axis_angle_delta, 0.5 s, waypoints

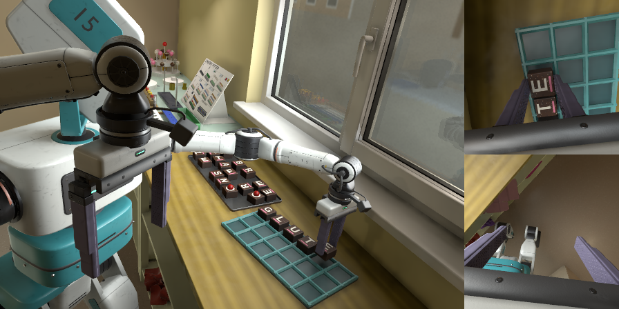R 401 -183 369, 0 0 -100, 0 -100 0, 128. L 601 409 63, 0 0 -100, -42 -91 0, 45. Base. Camera 717 -503 726, -41 81 -42, 87 49 10

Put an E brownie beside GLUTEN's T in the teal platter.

right position: 0.0 0.0 0.0
left position: -0.1 0.0 -2.6; gripper: 5.1
base: 0.0 0.0 0.0
